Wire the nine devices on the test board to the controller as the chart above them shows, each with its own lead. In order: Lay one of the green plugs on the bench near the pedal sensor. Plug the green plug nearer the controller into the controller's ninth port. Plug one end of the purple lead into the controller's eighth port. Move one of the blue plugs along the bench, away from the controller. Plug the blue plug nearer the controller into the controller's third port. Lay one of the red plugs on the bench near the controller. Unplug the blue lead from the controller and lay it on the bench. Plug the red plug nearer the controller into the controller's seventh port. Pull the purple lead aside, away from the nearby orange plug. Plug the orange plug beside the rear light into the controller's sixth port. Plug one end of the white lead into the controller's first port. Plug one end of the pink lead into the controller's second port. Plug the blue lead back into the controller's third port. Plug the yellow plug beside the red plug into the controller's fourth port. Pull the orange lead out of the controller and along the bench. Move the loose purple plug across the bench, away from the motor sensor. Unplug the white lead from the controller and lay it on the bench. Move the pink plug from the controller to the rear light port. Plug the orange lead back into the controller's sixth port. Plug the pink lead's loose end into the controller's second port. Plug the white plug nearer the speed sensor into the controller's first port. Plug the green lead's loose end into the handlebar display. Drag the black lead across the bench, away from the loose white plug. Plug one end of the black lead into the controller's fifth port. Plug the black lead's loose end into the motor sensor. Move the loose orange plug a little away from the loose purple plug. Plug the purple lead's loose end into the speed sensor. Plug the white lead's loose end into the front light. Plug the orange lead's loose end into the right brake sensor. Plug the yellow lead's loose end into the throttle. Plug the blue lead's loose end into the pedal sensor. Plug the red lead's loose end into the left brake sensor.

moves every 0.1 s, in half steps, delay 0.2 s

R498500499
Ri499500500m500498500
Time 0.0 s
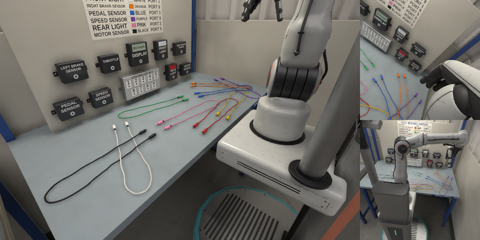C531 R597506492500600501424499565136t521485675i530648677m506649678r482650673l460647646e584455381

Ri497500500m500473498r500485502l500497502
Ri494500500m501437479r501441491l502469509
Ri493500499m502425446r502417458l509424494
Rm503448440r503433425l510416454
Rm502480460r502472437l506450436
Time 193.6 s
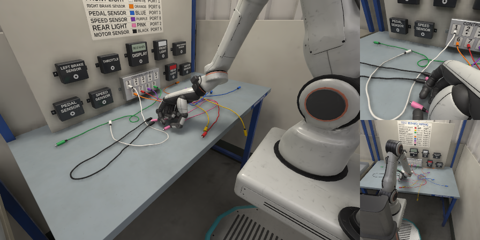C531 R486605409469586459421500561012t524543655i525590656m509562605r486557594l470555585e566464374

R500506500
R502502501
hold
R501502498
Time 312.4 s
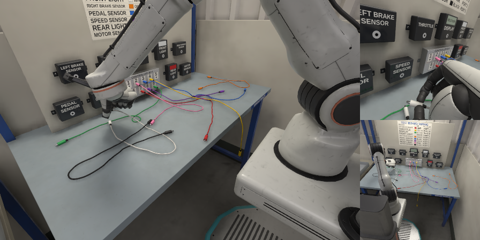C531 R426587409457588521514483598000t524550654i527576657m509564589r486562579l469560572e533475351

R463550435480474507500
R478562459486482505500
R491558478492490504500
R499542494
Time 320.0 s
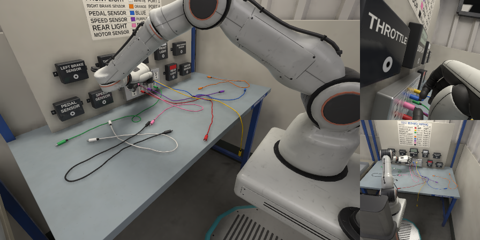C531 R447579473494575566555447565011t524543654i525590656m509561606r486557594l470556585e519497371

R499510514
R499506512
R501504506
R503500502
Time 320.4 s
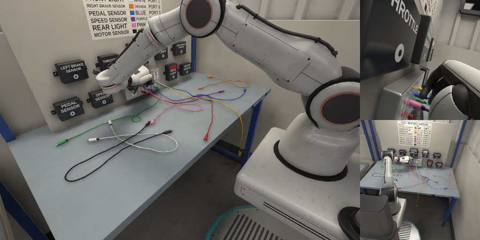C531 R446582477494575566555447565011t524543654i525590656m509561606r486557594l470556585e518502374

hold
Rt500502500i500497500
Rt500505500i500495500
hold
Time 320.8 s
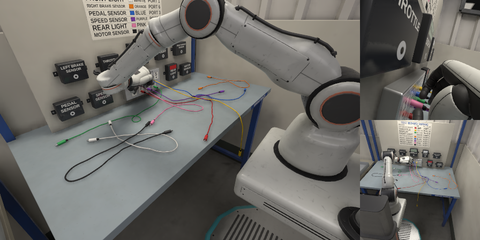C531 R446583477494575566555447565011t524543654i525590656m509561606r486557594l470556585e518502375

Ri501495500
Rt500497500i501495500
Rt500497500i501495500
Ri500495500
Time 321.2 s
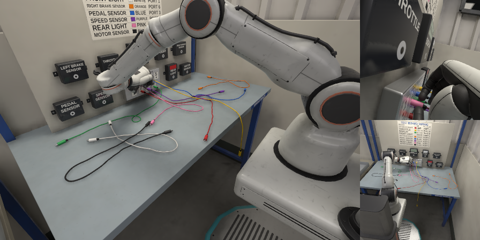C531 R446583477494575566555447565004t524547654i526584657m509561605r486557594l470556585e518502375

Ri500495500
Ri500495500
Rt500504500i500498499
Rt501510497i502494495m500501497r500501497l500500498
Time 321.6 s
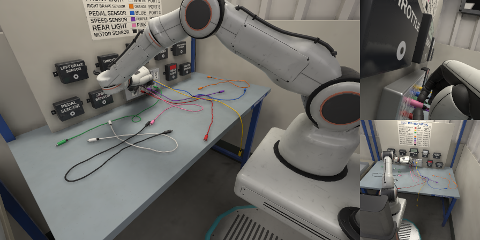C531 R446583477494575566555447565004t524544654i526578657m509561605r486557594l470556585e518502375

Rt502517494i503488492m500499495r500500496l500500496
Rt502519491i503483489m500500495r500500496
Rm500500495r500500496l501501496
Rt502518492i502481489m500500495r500500496l501501496
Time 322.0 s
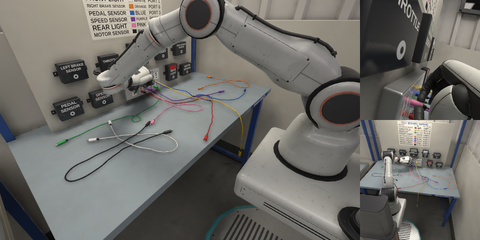C531 R446583477494575566555447565000t525550654i528577656m509561601r486557590l470556582e518502375

Rm500500496r499501496
Rm500500496r499501496l500501497
Rm500500496r500501496l500501497
Rm500500496r500501496l500501497
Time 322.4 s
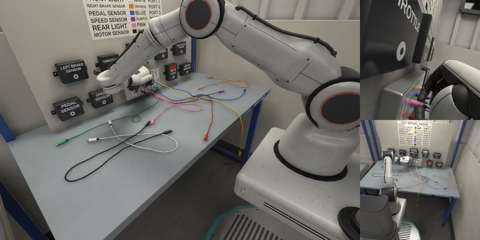C531 R446583477494575566555447565000t524550654i527577656m509561596r486557585l470557577e518502375

R505498496
R508498493m500502498r499502498l500501498
R510498493
R516498489m500502498r500502498
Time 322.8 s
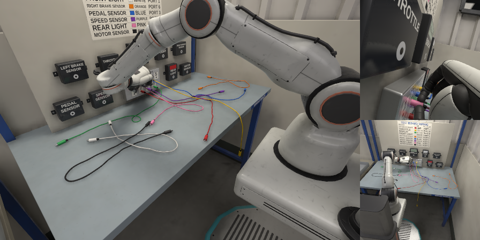C531 R446583477494575566555447565000t524550654i526577656m509562591r486558581l469558574e518502374

R519498484
R523498482
R522498484
R522500487
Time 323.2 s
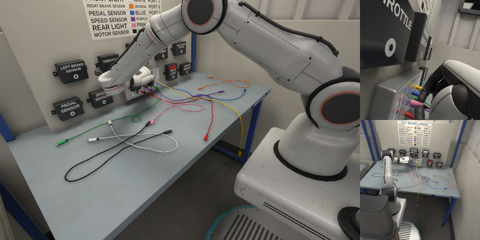C531 R449582474494575566555447565000t523550654i526577656m509564589r486560579l469559572e519499373

R514498491
hold
hold
R514486491
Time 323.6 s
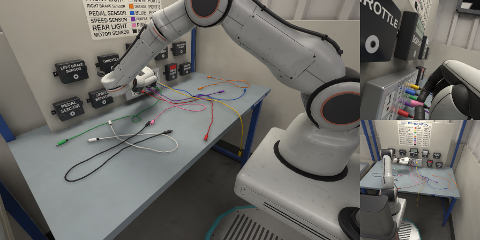C531 R452582472494575566555447565000t523550654i526577656m509564589r486560579l469559572e521496372

R530466480
R550444470499500502500
R570432470495500504500
R583434492487502510500
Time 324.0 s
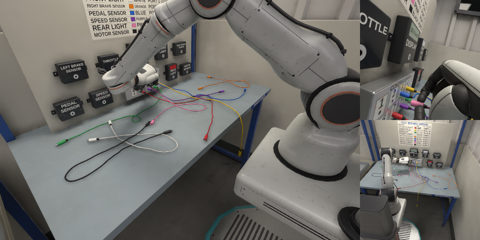C531 R456578469494575566555447565000t523550654i526577656m509564589r486560579l469559572e523492371

R592446521478502516500
R595462550473502520500t505518491i504482489r499501500
R591474565473502520500
R588484575473502523500
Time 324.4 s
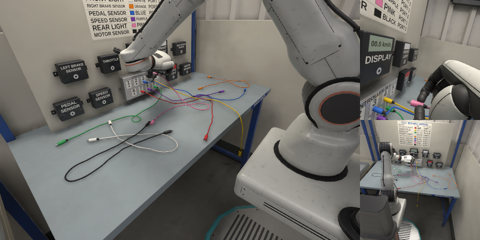C531 R473566469486581558559460570000t523550654i526577656m509564589r486561579l469559572e540474367

R584490582473500523500
R581496585475500521500
R576502589476500519500
R571508590476500519500
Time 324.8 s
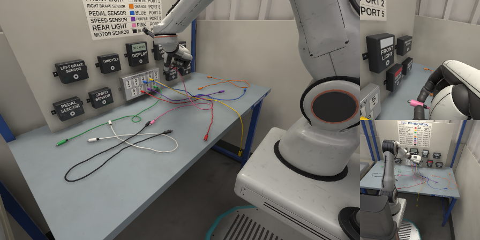C531 R491564486472587541564485576000t524550654i526577656m509564589r485561580l469559573e557466370

R560514587477502521500
R549526589480502520500
R534540585482500517500
R510560580486500512500
